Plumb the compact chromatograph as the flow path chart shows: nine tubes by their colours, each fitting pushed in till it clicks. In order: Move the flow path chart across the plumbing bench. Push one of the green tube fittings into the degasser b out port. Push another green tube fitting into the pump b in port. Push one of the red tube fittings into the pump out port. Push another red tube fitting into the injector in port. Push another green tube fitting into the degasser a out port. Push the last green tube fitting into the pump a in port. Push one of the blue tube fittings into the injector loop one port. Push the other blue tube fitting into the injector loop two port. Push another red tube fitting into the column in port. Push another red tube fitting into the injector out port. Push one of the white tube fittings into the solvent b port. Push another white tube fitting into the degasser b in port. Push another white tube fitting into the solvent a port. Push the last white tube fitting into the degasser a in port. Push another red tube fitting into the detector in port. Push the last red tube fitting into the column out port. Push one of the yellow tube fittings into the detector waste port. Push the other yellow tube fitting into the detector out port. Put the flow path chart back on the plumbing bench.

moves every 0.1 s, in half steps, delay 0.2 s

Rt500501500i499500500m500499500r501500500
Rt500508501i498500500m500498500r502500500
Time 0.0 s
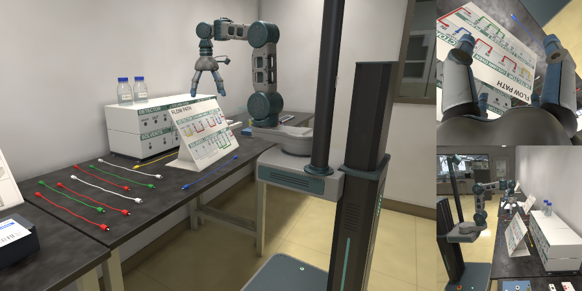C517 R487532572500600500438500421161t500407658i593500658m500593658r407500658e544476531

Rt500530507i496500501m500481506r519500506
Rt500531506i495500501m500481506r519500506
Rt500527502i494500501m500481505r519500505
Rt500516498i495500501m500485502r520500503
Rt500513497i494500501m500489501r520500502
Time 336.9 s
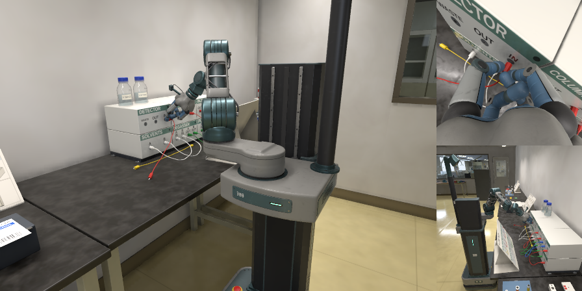C517 R440567593435573522556526578000t500474660i504500652m500487638r523500598e497492519

R489500513
R489500513
hold
hold
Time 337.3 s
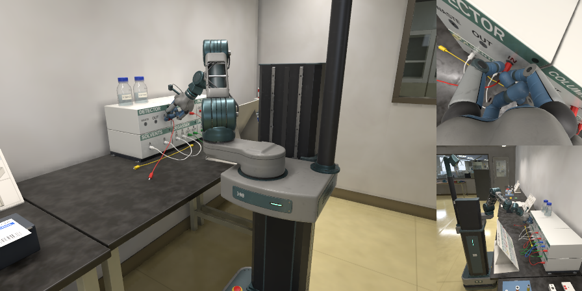C517 R439567594435573523557527578000t500474660i503500651m500487638r523500598e497492519

hold
R493498508
R497498506
R503498501500500500500
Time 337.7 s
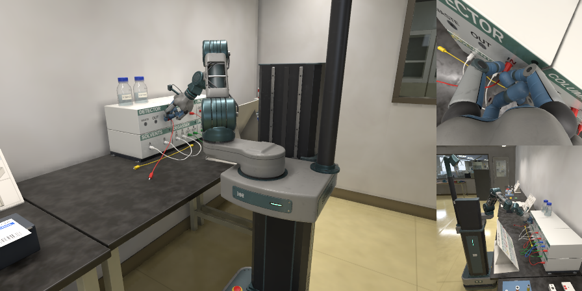C517 R438567594435573523557526578000t500474660i503500651m500487638r523500598e497492519

R505498497
hold
hold
hold
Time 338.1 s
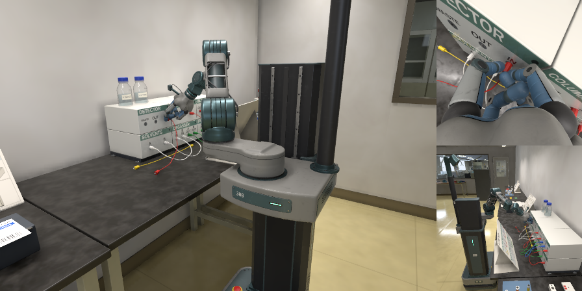C517 R439567594435573523557526578000t500474660i504500652m500487638r523500598e497492519

Rt500485499i488500490
Rt500490497i485500489
Rt500490496
Rt500485498
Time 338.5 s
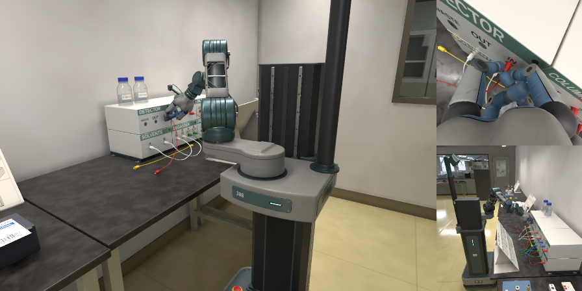C517 R439567594436573523557526578000t500470659i504500651m500487638r523500598e497492519

Rt500491501
Rt500497502
Rt500503501
hold
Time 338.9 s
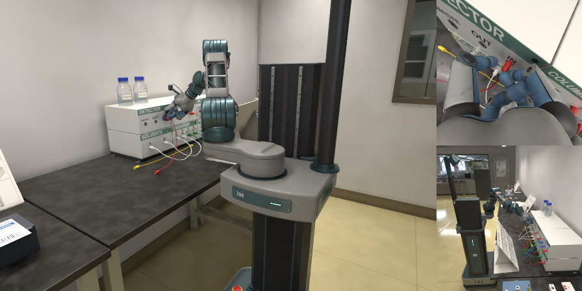C517 R439567594435573523557526578013t500455657i503500651m500487638r523500598e497491519

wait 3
R499500498
hold
hold
R508486489
R515470477500498500500
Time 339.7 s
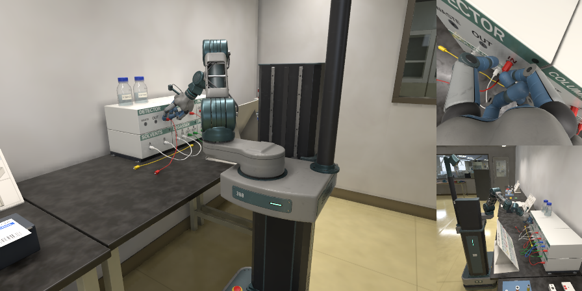C517 R439567594435573523557526577010t500458658i503500651m500487638r523500598e497491519

R510464454501494502500
R498468436500492500500
R482478422500490500500
R470486412500488500500
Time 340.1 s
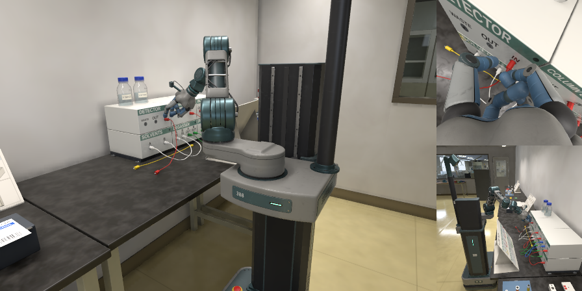C517 R441561587434572522555526579010t500458658i503500651m500487638r523500598e498486511

R466492409498486501500
R466494409497486499500
R466496409499486498500
R466498407500488500500
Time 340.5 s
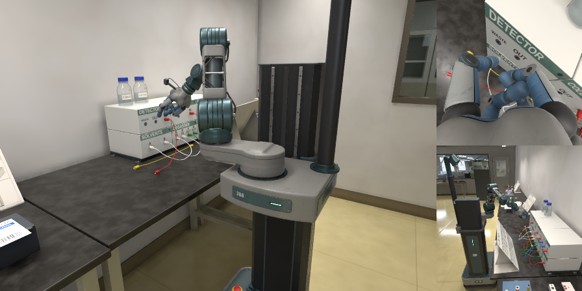C517 R435558568433572516548527583010t500458658i503500651m500487638r523500598e495482498

R466498412500488500500
R469498419499488498500
R475500434499490498500
R481502451498492501500
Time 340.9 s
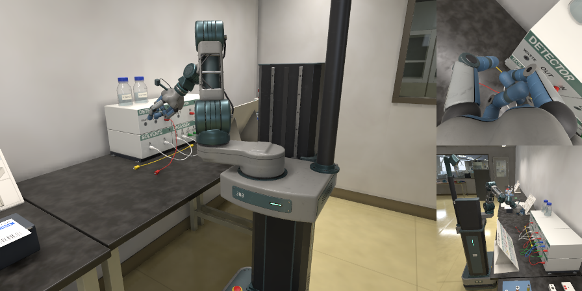C517 R429558549432572510541526587010t500458658i503500651m500487638r523500598e492479485

R491500473
hold
hold
R500500500
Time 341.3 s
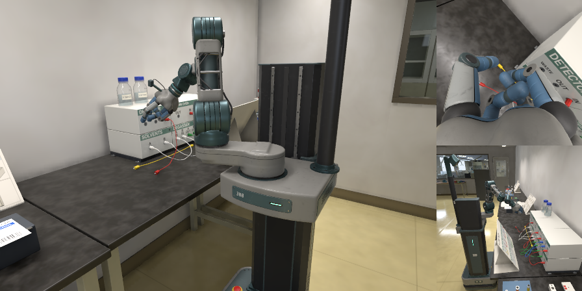C517 R426558541431572507537527589010t500458658i503500651m500487638r523500598e492478481

hold
B497500500
B487500500
B473500501
B460500501
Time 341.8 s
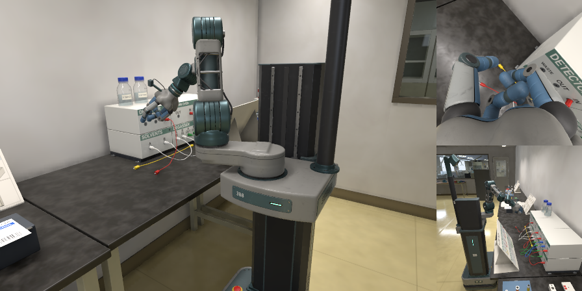C517 R426558541431572507537527589010t500458658i503500651m500487638r523500598e493478483

B450500500
B443500500
B441500501
B443500501
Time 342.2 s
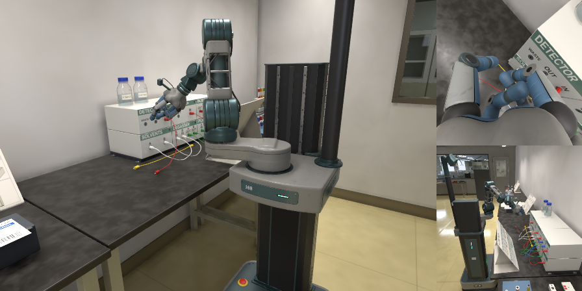C517 R436558557431572507537527589010t500458658i503500651m500487638r523500598e504478501

B449500501
B458500501
B470500501
B485500500
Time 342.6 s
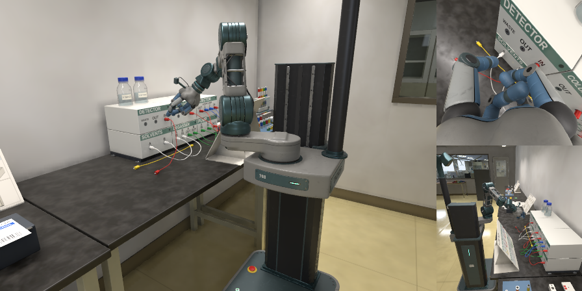C517 R449558577431572506537527589010t500458658i503500651m500487638r523500598e516478519

hold
hold
hold
hold
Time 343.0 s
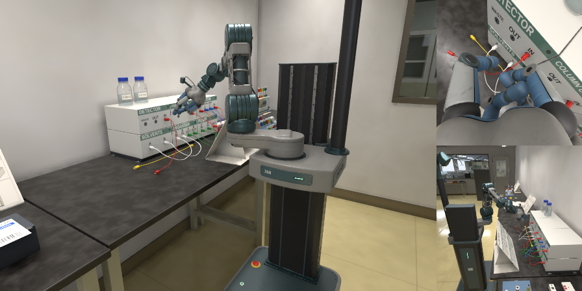C517 R452558581431572506536527589010t500458658i503500651m500487638r523500598e518478522

hold
R499500498500498500500
R495500491500492500500
R492500480500484500500
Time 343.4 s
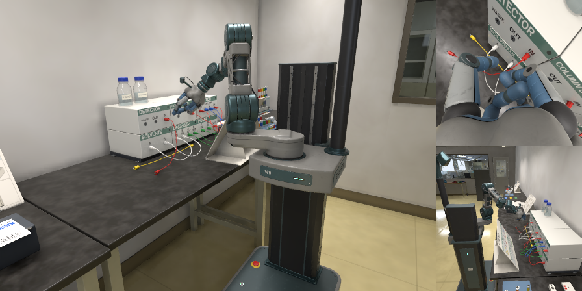C517 R452558581431572506536527589010t500458658i503500651m500487638r523500598e518478523

R484500465500474500500
R478500457500466500500
R475500452500462500500
R475500450500462500500
